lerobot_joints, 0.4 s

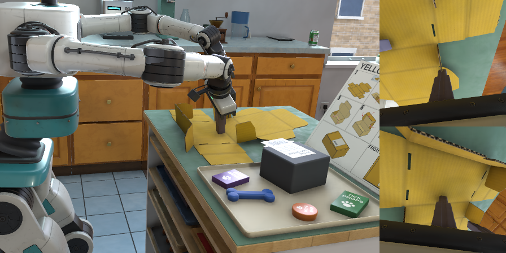R joints 91 31 -99 86 -83 51 -135, 572 -37 18, 23 46 -86, -18 89 43, 0. L joints 97 17 -100 71 -102 72 -119, 652 94 55, 41 3 -91, -6 100 0, 0. Torso joints 337. Base. Camera 187 -1207 433, 22 92 -32, 97 -22 6
{"right_j1.pos": 90.7, "right_j2.pos": 31.4, "right_j3.pos": -98.9, "right_j4.pos": 85.9, "right_j5.pos": -82.6, "right_j6.pos": 50.9, "right_j7.pos": -135.4, "right_grip.pos": 0, "left_j1.pos": 97.0, "left_j2.pos": 16.9, "left_j3.pos": -100.3, "left_j4.pos": 70.8, "left_j5.pos": -102.3, "left_j6.pos": 71.8, "left_j7.pos": -119.3, "left_grip.pos": 0, "t1.pos": 337.4, "forward.pos": 0.0, "left.pos": 0.0, "turn_left.pos": 0.0}

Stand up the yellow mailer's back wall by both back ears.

{"right_j1.pos": 89.6, "right_j2.pos": 30.7, "right_j3.pos": -100.0, "right_j4.pos": 84.7, "right_j5.pos": -82.8, "right_j6.pos": 51.6, "right_j7.pos": -135.7, "right_grip.pos": 0, "left_j1.pos": 101.6, "left_j2.pos": 23.9, "left_j3.pos": -106.7, "left_j4.pos": 95.9, "left_j5.pos": -121.2, "left_j6.pos": 68.8, "left_j7.pos": -95.6, "left_grip.pos": 0, "t1.pos": 335.2, "forward.pos": -0.1, "left.pos": 0.0, "turn_left.pos": 0.0}
